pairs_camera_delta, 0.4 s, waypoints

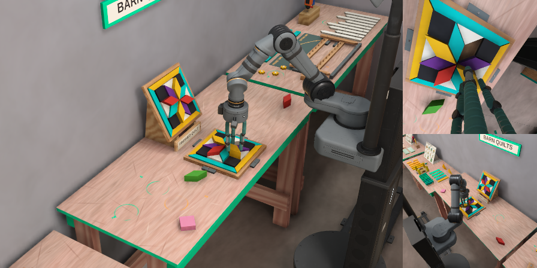R 136 48 2284, -1 83 55, 81 -32 49, 44. Base. Camera 1377, 0 -83 -55

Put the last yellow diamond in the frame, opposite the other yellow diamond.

position x=+1 y=+9 z=+6 grip=-5
